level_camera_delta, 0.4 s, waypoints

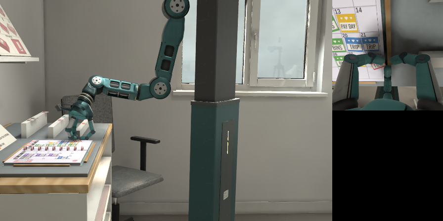R -355 325 1608, -14 99 -4, 47 11 88, 17, tips 0 -17 136, 14 8 137, -15 9 137. Base. Camera 1205, 0 12 99, 100 -2 0

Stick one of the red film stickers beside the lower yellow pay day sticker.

R498497499500501505499t500500500i500500499m501500500 B500500500
